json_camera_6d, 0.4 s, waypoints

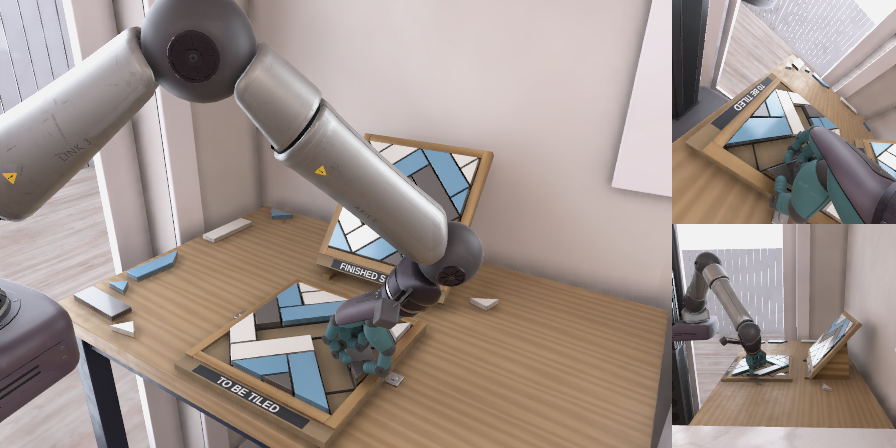R 31 205 730, 0 92 40, -83 -22 51, 11, tips 18 28 107, 18 64 108, 7 44 67, -10 41 60, -21 40 54. Base. Camera 501, 0 -92 -40
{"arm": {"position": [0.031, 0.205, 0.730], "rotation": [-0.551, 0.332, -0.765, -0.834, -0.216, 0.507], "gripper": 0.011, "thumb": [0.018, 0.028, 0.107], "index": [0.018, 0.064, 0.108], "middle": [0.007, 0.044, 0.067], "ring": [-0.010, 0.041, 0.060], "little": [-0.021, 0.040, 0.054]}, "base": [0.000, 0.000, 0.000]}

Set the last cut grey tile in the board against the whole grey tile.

{"arm": {"position": [0.031, 0.206, 0.731], "rotation": [-0.551, 0.333, -0.765, -0.835, -0.214, 0.507], "gripper": 0.011, "thumb": [0.017, 0.027, 0.107], "index": [0.018, 0.064, 0.108], "middle": [0.006, 0.044, 0.068], "ring": [-0.010, 0.041, 0.060], "little": [-0.021, 0.040, 0.054]}, "base": [0.000, 0.000, 0.000]}
